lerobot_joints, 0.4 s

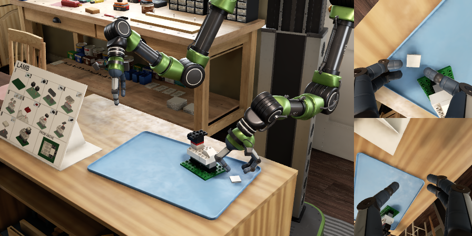R joints 41 20 112 38 -108 135, 481 -483 176, 0 0 -100, -92 -40 0, 58, tips 0 -38 145, 12 37 146, -12 37 146. L joints -19 12 96 26 -73 143, 559 5 35, 3 -5 -100, 55 -83 6, 38, tips 0 28 129, 12 -27 130, -12 -27 130. Torso joints 619. Base. Camera 1760 396 827, -81 -40 -43, -45 90 -1
{"right_j1.pos": 41.0, "right_j2.pos": 19.7, "right_j3.pos": 112.1, "right_j4.pos": 37.8, "right_j5.pos": -107.7, "right_j6.pos": 135.0, "right_grip.pos": 46, "right_thumb_x.pos": 0.0, "right_thumb_y.pos": -38.1, "right_thumb_z.pos": 145.5, "right_index_x.pos": 11.5, "right_index_y.pos": 36.8, "right_index_z.pos": 146.3, "right_middle_x.pos": -11.5, "right_middle_y.pos": 36.8, "right_middle_z.pos": 146.5, "left_j1.pos": -18.6, "left_j2.pos": 12.5, "left_j3.pos": 95.9, "left_j4.pos": 26.1, "left_j5.pos": -73.4, "left_j6.pos": 142.5, "left_grip.pos": 30, "left_thumb_x.pos": 0.0, "left_thumb_y.pos": 28.5, "left_thumb_z.pos": 129.4, "left_index_x.pos": 11.5, "left_index_y.pos": -27.1, "left_index_z.pos": 130.2, "left_middle_x.pos": -11.5, "left_middle_y.pos": -27.1, "left_middle_z.pos": 130.2, "t1.pos": 619.0, "forward.pos": 0.0, "left.pos": 0.0, "turn_left.pos": 0.0}

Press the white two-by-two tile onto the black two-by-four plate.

{"right_j1.pos": 41.0, "right_j2.pos": 19.7, "right_j3.pos": 112.1, "right_j4.pos": 37.8, "right_j5.pos": -107.7, "right_j6.pos": 135.0, "right_grip.pos": 46, "right_thumb_x.pos": 0.0, "right_thumb_y.pos": -37.6, "right_thumb_z.pos": 144.8, "right_index_x.pos": 11.5, "right_index_y.pos": 37.2, "right_index_z.pos": 146.4, "right_middle_x.pos": -11.5, "right_middle_y.pos": 37.2, "right_middle_z.pos": 146.5, "left_j1.pos": -18.7, "left_j2.pos": 12.0, "left_j3.pos": 94.8, "left_j4.pos": 25.9, "left_j5.pos": -71.7, "left_j6.pos": 142.1, "left_grip.pos": 31, "left_thumb_x.pos": 0.0, "left_thumb_y.pos": 28.0, "left_thumb_z.pos": 129.6, "left_index_x.pos": 11.5, "left_index_y.pos": -26.9, "left_index_z.pos": 130.4, "left_middle_x.pos": -11.5, "left_middle_y.pos": -26.9, "left_middle_z.pos": 130.4, "t1.pos": 618.9, "forward.pos": -0.1, "left.pos": 0.2, "turn_left.pos": 0.0}
